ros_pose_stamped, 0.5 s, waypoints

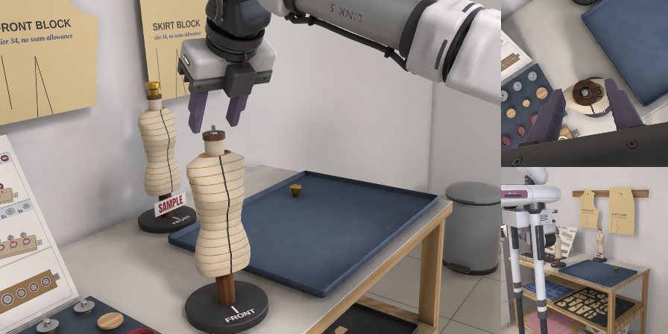R 592 422 1066, 53 -11 -84, -20 -98 0, 47. Base. Camera 25 830 1213, 74 -61 -30, -65 -76 -5
pose: {position: {x: 0.5918, y: 0.4216, z: 1.0655}, orientation: {x: 0.954, y: -0.094, z: 0.283, w: 0.030}}
gripper: {position: 0.0466}
base: {forward: 0.0000, left: 0.0000, turn_left: 0.000}

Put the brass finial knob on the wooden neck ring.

pose: {position: {x: 0.6553, y: 0.3538, z: 1.0703}, orientation: {x: 0.968, y: -0.022, z: 0.249, w: 0.009}}
base: {forward: -0.0002, left: 0.0000, turn_left: 0.000}
